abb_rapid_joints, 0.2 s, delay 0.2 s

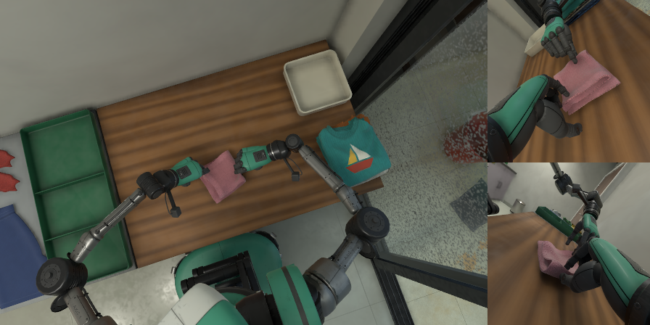R joints 48 64 -55 89 144 -65 -96, 456 -190 36, 0 56 -83, 2 83 56, 1, tips 17 33 124, 16 54 125, 7 45 63, -10 43 56, -22 42 51. L joints 79 32 -82 98 82 -50 -15, 481 -50 42, 0 -6 -100, -23 97 -6, 40, tips 15 -9 125, 15 -85 126, 6 -43 74, -10 -40 66, -22 -39 59. Torso joints 203. Base. Camera 301 -155 1164, 16 -5 -99, -32 -95 0
T_ROB_R: MoveAbsJ [47.6,64.1,-55.2,89.4,144.3,-65.2,-96.4], vmax, fine, tool0;
T_ROB_R: g_MoveTo 0.9;
T_ROB_R: Set_thumb [16.7,33.3,124.3];
T_ROB_R: Set_index [16.3,53.5,125.4];
T_ROB_R: Set_middle [6.5,44.8,63.0];
T_ROB_R: Set_ring [-9.9,43.0,55.9];
T_ROB_R: Set_little [-21.8,42.0,51.0];
T_ROB_L: MoveAbsJ [78.7,32.3,-82.1,98.3,82.2,-49.6,-15.3], vmax, fine, tool0;
T_ROB_L: g_MoveTo 40.4;
T_ROB_L: Set_thumb [14.9,-8.8,124.5];
T_ROB_L: Set_index [14.8,-85.1,126.0];
T_ROB_L: Set_middle [6.4,-43.4,74.2];
T_ROB_L: Set_ring [-9.9,-40.0,65.9];
T_ROB_L: Set_little [-21.8,-39.5,59.0];
Set_torso [202.9];
Set_base [0.0,0.0,0.0];

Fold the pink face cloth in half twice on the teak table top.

T_ROB_R: g_MoveTo 0.0;
T_ROB_R: Set_thumb [16.5,47.3,119.9];
T_ROB_R: Set_index [18.7,38.8,119.3];
T_ROB_R: Set_middle [6.5,44.4,63.0];
T_ROB_R: Set_ring [-10.3,42.5,55.9];
T_ROB_R: Set_little [-21.2,41.2,51.6];
T_ROB_L: MoveAbsJ [79.6,32.4,-81.3,98.9,82.7,-50.8,-14.8], vmax, fine, tool0;
T_ROB_L: g_MoveTo 40.2;
T_ROB_L: Set_thumb [14.8,-9.2,124.5];
T_ROB_L: Set_index [14.9,-85.0,126.1];
T_ROB_L: Set_middle [5.7,-43.5,74.1];
T_ROB_L: Set_ring [-10.1,-40.1,65.0];
T_ROB_L: Set_little [-21.3,-39.6,58.6];
Set_base [0.0,0.2,0.0];
